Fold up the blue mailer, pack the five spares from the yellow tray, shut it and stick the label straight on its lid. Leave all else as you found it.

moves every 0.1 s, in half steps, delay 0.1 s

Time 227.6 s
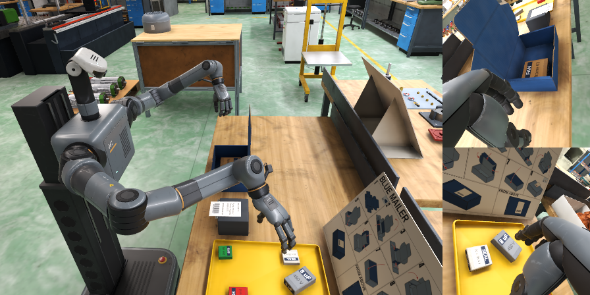C532 R540679404499600501564501423096t517483619i529607623m506611623r482611619e442628382 L492665593487599501446492584034t517478624i526428625m506428625r485427621e407649609

R566502416498518498500
R553528433500516498500
R535560456498510500500
R518568477498504500500
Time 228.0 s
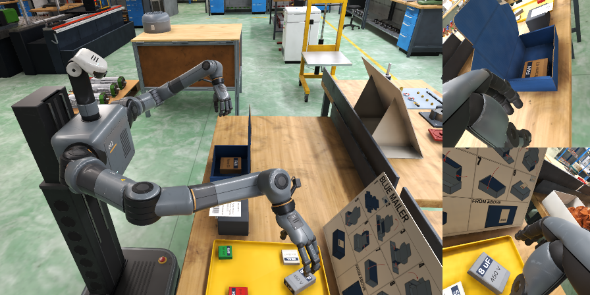C532 R552683388500600501553501415096t517483619i529607623m506611623r482611619e449632392 L492665593487599501446492584034t517478624i526428625m506428625r485427621e407649609

R506556494498502498500
R500534502
hold
hold
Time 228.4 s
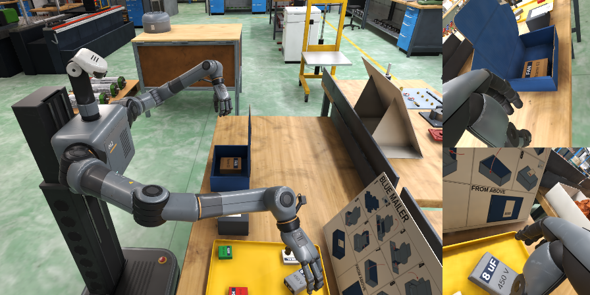C532 R554693386500600500552500414096t517483619i529607623m506611623r482611619e450636393 L492665593487599501446492584034t517478624i526428625m506428625r485427621e407649609

hold
R498506502i500499500m500498501r500499501
R498512502500502500500t500506503i499492502m500492502r501493502
R498516502t500510504i499487501m500488502r501488502
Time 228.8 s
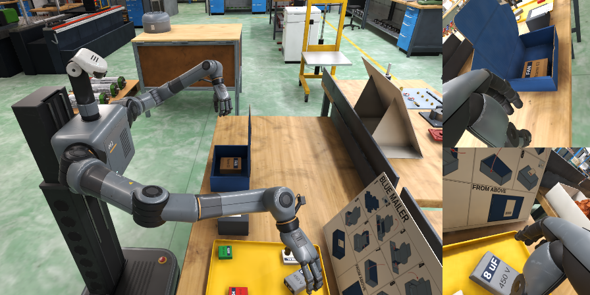C532 R553694386500600500551500414096t517484620i529601625m506608624r482609620e450637393 L492665593487599501446492584034t517478624i526428625m506428625r485427621e407649609

R498518502500502500500t500510504i499490500m500489501r501489501
R498520502t500509502i499494498m500489500r501489500
R500520500i500500499m500488500r501488500
R500520500t500508500i500497500m500495500r500495500
